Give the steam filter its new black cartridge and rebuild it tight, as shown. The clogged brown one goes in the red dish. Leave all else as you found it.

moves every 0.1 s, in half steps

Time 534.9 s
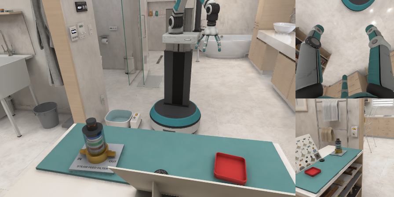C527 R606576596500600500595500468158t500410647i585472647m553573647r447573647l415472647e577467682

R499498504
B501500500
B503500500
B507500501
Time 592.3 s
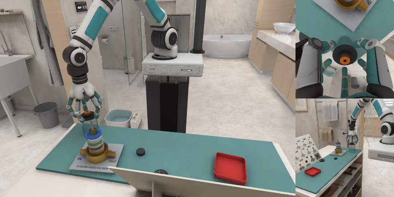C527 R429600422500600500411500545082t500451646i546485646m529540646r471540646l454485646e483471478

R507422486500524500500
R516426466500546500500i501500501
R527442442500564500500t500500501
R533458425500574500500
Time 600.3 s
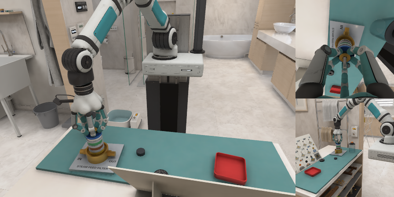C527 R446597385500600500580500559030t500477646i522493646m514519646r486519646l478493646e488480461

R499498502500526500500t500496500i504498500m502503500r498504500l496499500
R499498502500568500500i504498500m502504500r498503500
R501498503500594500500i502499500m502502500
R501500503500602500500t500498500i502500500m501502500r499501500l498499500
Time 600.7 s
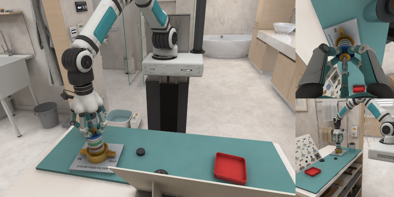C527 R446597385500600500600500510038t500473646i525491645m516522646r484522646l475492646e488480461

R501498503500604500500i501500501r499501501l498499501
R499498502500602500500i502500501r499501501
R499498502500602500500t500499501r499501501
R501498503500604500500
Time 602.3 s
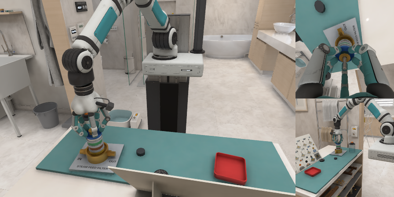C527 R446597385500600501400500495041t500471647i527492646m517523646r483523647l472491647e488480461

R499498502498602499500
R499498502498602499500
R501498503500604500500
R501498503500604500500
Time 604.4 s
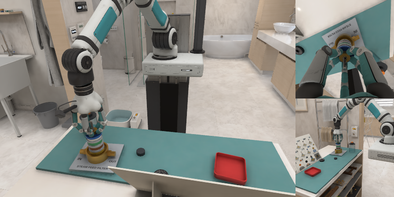C527 R446597385500600501489499599026t500479646i520494646m512517646r487517646l479493646e488480461

R499496502500398500500i481506489r512484489
R501496503498396499500
R501496503498396499500
R501496503500398500500m489483488
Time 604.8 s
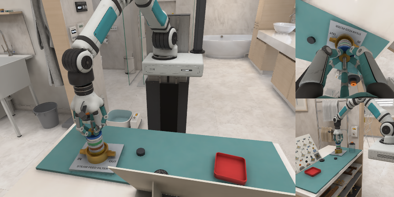C527 R446597385500600500421500562026t500479646i519493646m512517646r487516646l480493646e488480461

R501496503500398500500
R501496503500396500500
R499496502500396500500
R499496502500398500500
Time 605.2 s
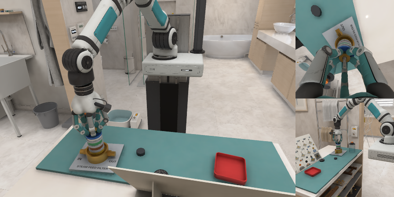C527 R446597385500600500401500487025t500479646i519493646m512517646r487516646l480493646e488480461

R501496503500398500500
R501496503500396500500
R499496502500396500500
R499496502500396500500t500515492r513485489l519505489
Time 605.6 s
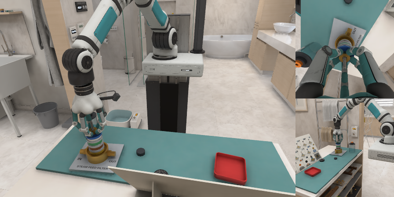C527 R446597385500600500440500420025t500479646i519493646m512517646r487516646l480493646e488480461

R499496502500398500500
R499496502500398500500
R499496502500396500500
R499496502500396500500
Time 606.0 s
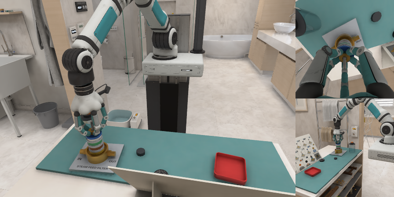C527 R446597385500600500515500401025t500479646i519493646m512517646r488517646l480493646e488480461

R499496502500398500500
R499496502500398500500
R499496502500396500500
R499496502498396499500
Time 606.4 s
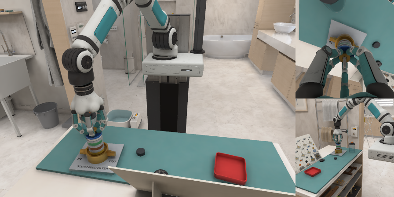C527 R446597385500600500581500441025t500479646i519493646m512517646r488517646l480493646e488480461

R499496502498398499500
R499496502500398500500
R499496502500396500500
R499496502500396500500
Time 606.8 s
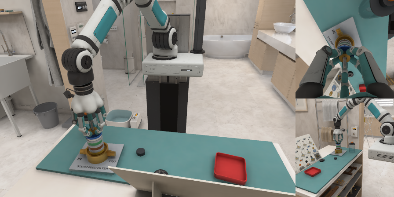C527 R446597385500600500599500517026t500479646i519493646m512517646r488517646l480493646e488480461

R499496502500402500500i482506490m489482488
R499496502500436500500
hold
Rt500513494i485505492m490484490r511487491l516504491
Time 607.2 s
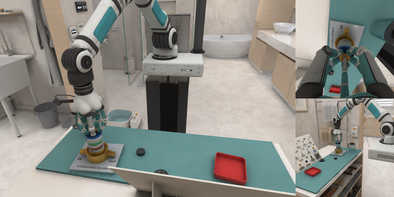C527 R446597385500600501580499561026t500479646i519493646m513517646r488517646l480493646e488480461

Rt500510495i488504494m492487492r509490493l513503493
Rt500508496i491503495m494489494r507492495l510502495
Rt500503498i496501498m497496498r503497498l504501498
Rt500500499i500500499m499500500r500499500l501500500
R499496502500502500500t500499500i500500499m500500499r499500500l499500500
Ri501500500
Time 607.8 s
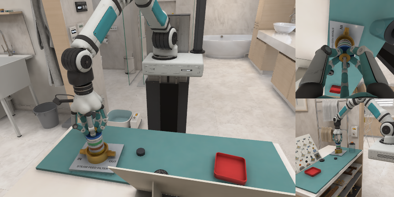C527 R445597385500600500580499560030t500477646i521493646m514519647r486518647l478493646e488480461

R501498503500502500500t500499500m500500499r500500499
R501498503498508499500t500498500i502499500m501501500r499502499l498499499
R501498503500542500500t500495500i505498500m504504500r497505500l495498500
R499498502500580500500t500495500i506498500m504505500
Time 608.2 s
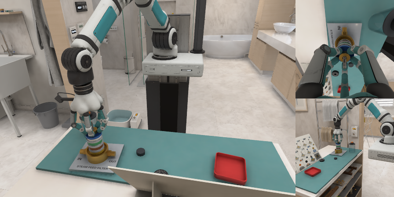C527 R446596385500600500592500539036t500474646i524492646m516521646r485521646l475492646e488480461

R499500502500598500500m502504500
R501498503500602500500
R501498503500604500500
R499498502500604500500
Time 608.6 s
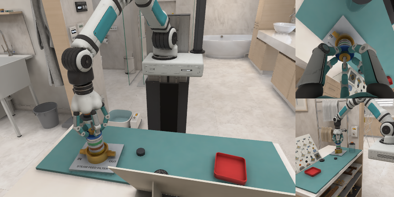C527 R446596385500600500593500462041t500472646i528491646m517524646r483523647l473491646e488480461

R499498502500602500500
R501498503500602500500
R501498503500602500500
R499498502500602500500
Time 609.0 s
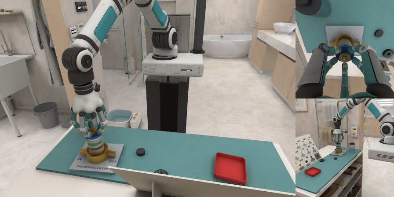C527 R446596385500600500539500408041t500472646i528491646m517524646r483523647l473491646e488480461

R499498502500604500500
R501500503500604500500
R501498503500602500500
R499498502500602500500
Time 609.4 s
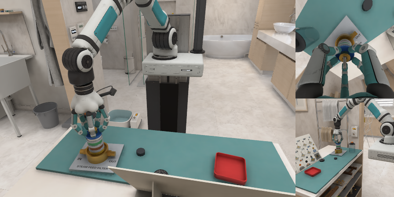C527 R446596385500600500461500408041t500472646i528491646m517524646r483523647l473491646e488480461

R499498502500604500500
R499498502500604500500
R499498502500602500500
R501498503500602500500
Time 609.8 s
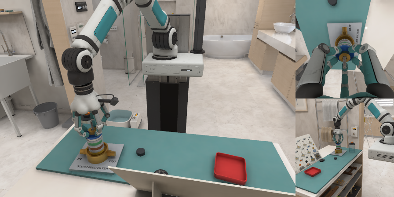C527 R445597385500600501407500464041t500472646i528491646m517524646r483523647l473491646e488480461

R501498503500602500500
R501498503500602500500
R499498502499604502500
R499498502499604502500
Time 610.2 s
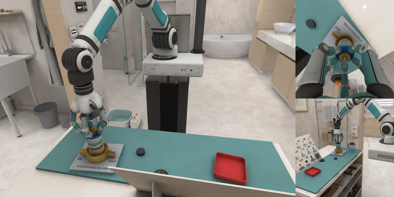C527 R446597385500600501409499541041t500472646i528491646m517524646r483523647l473491646e488480461

R501498503498602499500
R499498502498602499500
R499498502500602500500
R501498503500572500500
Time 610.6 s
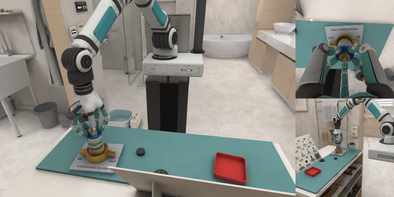C527 R446597385500600500462500593041t500472646i528491646m517524646r483523647l473491646e488480461

R501498503500528500500
hold
R499498502500500500500
hold
Rr500499500
Rt500503500i497501500m498497500r502497500l503501500
R501498503500498500500t500507500i494502500m496494500r503496500l507502500
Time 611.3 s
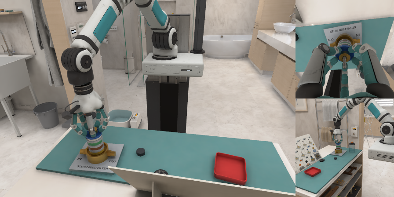C527 R446597385500600500468500595041t500472646i528491646m517524646r483523647l473491646e488480461

Rt500504500i491503500m495492500r503496500
R499498502500498500500t500504500i496502500m498496500r503496500
Rt500504500i496502500m498496500r503496500l504501500
R499498502500496500500t500501500i498501499m498498499r501498499l503501499
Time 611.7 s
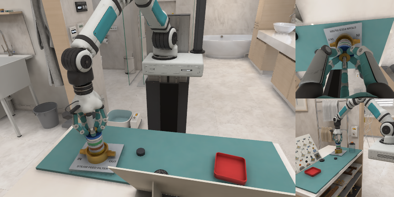C527 R446596385500600501467500594030t500477647i522493647m513518647r486519647l478493647e488480461

R501498503500466500500t500506497i490503495m493491495r506492495l510503495
R501500503500426500500t500510494i485505491m491487491r509488491l515505491
R499498502500404500500i485504492r509489493
R499496502498398499500t500510494i484504491m491486491r509488492l515506491
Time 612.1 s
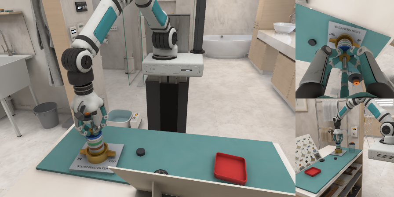C527 R446597385500600501427499568026t500478646i520494646m512517646r487517646l480493646e488480461

R501496503498396499500t500512494i481504490m490484490r511486491l518508490
R501496503500396500500t500513493i480505489m489483489r512485490l518508489
R501496503500396500500
R501496503500396500500
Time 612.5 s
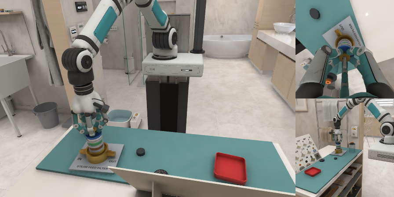C527 R446597385500600500400500495026t500479645i520494646m512517646r488517646l480493646e488480461

R501496503500398500500i480504489r511485490
R501496503500398500500
R499496502500396500500
R501496503500396500500
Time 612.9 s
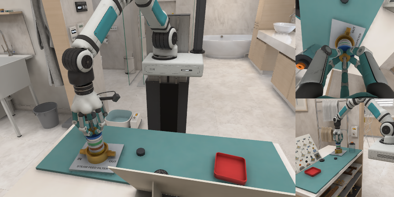C527 R446597385500600500434500425026t500479646i520494646m512517646r488517646l480493646e488480461

R501496503500398500500
R499496502500398500500
R499496502500396500500
R499496502500396500500
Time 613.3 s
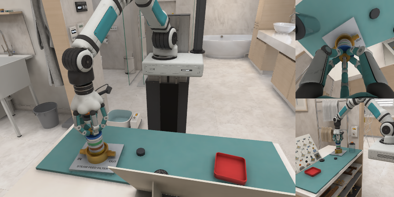C527 R446597385500600500507500400026t500479646i520494646m512517646r488517646l480493646e488480461

R499496502500398500500
R499496502500398500500
R499496502500396500500
R499496502500396500500
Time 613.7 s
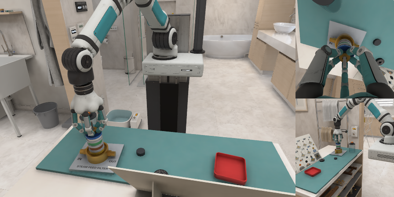C527 R446596385500600500576500435026t500479645i520494646m512517646r488517646l480493646e488480461

R499496502500398500500i480503489m489483489l518509489
R499496502500398500500
R499496502500396500500
R499496502500396500500
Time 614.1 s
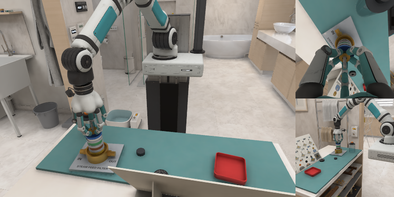C527 R446596385500600500600500509026t500479645i520493646m512516646r488517646l480494646e488480461

R499496502498396499500
R499496502498420499500
R499496502499464502500
R499496502499492502500
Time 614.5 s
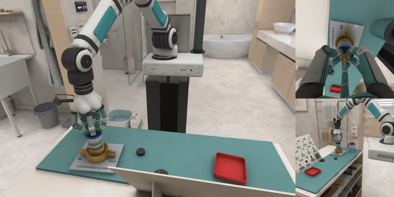C527 R446596385500600500580500560026t500479645i520493646m512516646r488517646l480494646e488480461

hold
hold
Rt500507497i490502495m494491495r505492496l510504495
R499496502500502500500t500499500i499500500m500499500r500499500l501500500
Ri501500500m500501500r500501500l499500500
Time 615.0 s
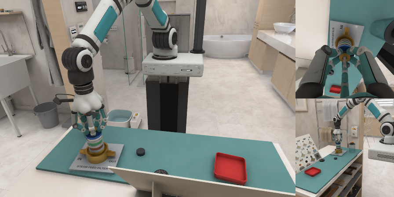C527 R446596385500600500580500560028t500477646i521493646m513517647r487518646l479493646e488480461

R499498502500502500500
Rt500500499i500500499m500500499r500500499l499500499
R499498502500510500500t500499499i501499499m500500499r499500499
R499498502500546500500t500495500i504498500m502503500r497503500l496498500
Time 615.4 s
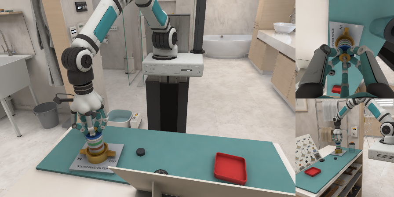C527 R445596385500600500585500553031t500476645i522493646m514519646r487520646l478493646e488480461

R501498503500584500500m503503499r497503499l497499500
R501498503500600500500t500498500m502503499r498502500
R501498503500602500500t500499500m502503500r499501500l498499500
R501498503500602500500t500499501i502500500r499501501l498499501
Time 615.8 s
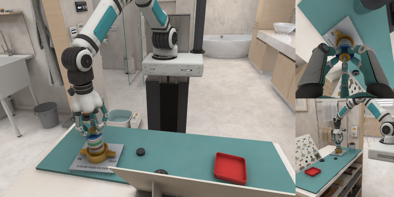C527 R446596385500600500598500480039t500473645i526491646m516522646r484522646l475492646e488480461

R499498502500602500500l498499501
R499498502500604500500t500499501r499501501
R499500502500604500500
R501500503500602500500l499500500
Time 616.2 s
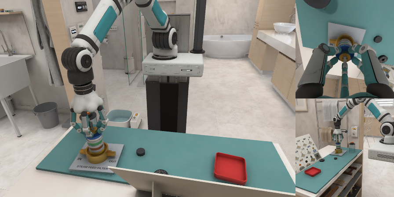C527 R445596385500600500554500416041t500471647i527491646m517523646r483523647l473491647e488480461

R501498503500602500500
R499496502500604500500
R499498502500604500500
R501498503500602500500
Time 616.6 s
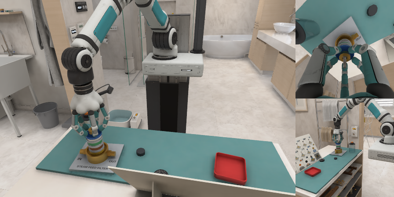C527 R446596385500600500478500403041t500471647i527491646m517523646r483523647l473491647e488480461

R501498503500602500500
R499498502500602500500
R499498502500602500500
R499498502500604500500
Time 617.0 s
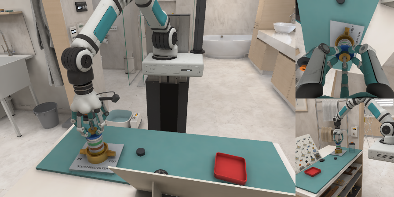C527 R446596385500600500415500447041t500471647i527491646m517523646r483523647l473491647e488480461

R501498503499604502500
R501498503499602502500
R499498502500602500500
R499498502500604500500
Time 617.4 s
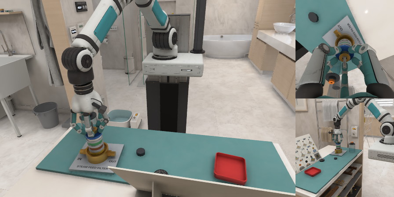C527 R445596385500600501403500524041t500471647i527491646m517523646r483523647l473491647e488480461

R499498502500604500500
R501498503498602499500
R501498503498602499500
R501498503500600500500
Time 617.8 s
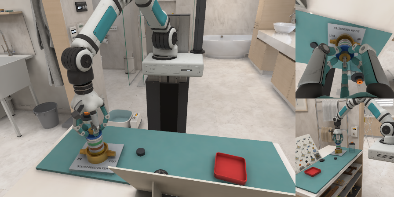C527 R446596385501600500449500586041t500471647i527491646m517523646r483523647l473491647e488480461

R499498502500568500500
hold
R499498502499504502500
hold
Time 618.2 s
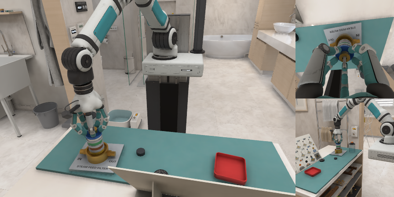C527 R445596385500600500468500595041t500471647i527491646m517523646r483523647l473491647e488480461

R501498503
Rt500501500r501499500l501500500
Rt500505500i497501501m498498501r503496500l504501500
R499498502500498500500i493502501m496495501l505501500
Rt500505500i496501500m494492500r503496500l505501500
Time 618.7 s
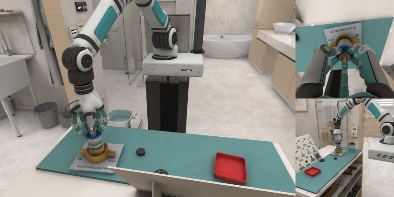C527 R446596385500600500467500595035t500475647i525492647m516522647r485520647l475492647e488480461

R501498503500498500500t500505500i494502500m497495500r503496500l505502500
R501498503500498500500t500505500i495502500m497496500r503496500l505502500
R499498502500494500500t500504498i493502497m496494496r504495497l506502497
R499500502500462500500t500509495i486504492m490487491r508488492l513504492
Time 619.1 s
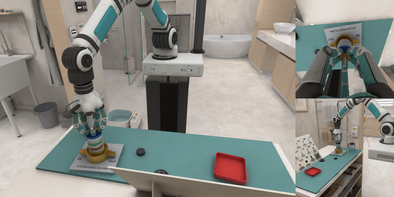C527 R446596385500600500466500594028t500478647i521493648m513518648r487518648l478493648e488480461

R501500503500422500500t500512492i483505489m489484488r511485489l517506489
R501498503500402500500t500513492i482506489m489483488r512485489l518507489
R501496503500398500500i482506489m489483488r512485489l518507489
R501496503500396500500
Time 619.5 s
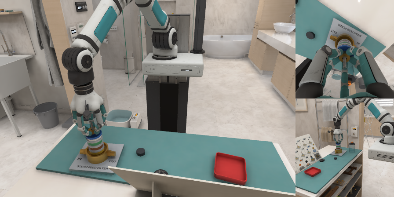C527 R446596385500600500414500551025t500479646i519493646m512517646r488517646l480493646e488480461

R501496503500396500500
R499496502500398500500
R499496502500398500500
R501496503500396500500
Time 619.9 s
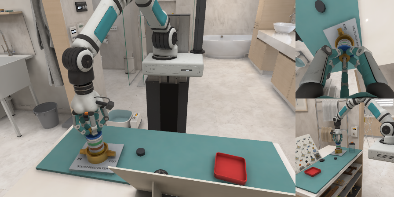C527 R446596385500600500403500474025t500479646i519493646m512517646r488517646l480493646e488480461

R501496503500396500500
R499496502500398500500
R499496502500398500500
R499496502500396500500
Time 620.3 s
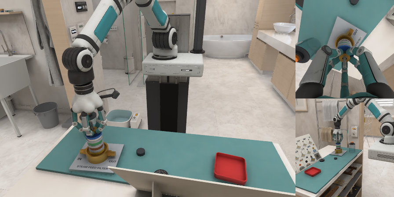C527 R446596385500600499451499413025t500479646i519493646m512517646r488517646l480493646e488480462

R499496502502396501500
R499496502500398500500
R499496502500398500500
R499496502500396500500
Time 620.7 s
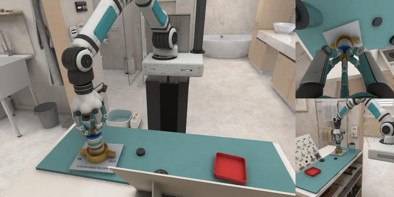C527 R446596385500600500528500404025t500479646i520493646m512517646r488517646l480493646e488480461

R499496502500396500500
R499496502500398500500
R499496502500396500500
R499496502500396500500
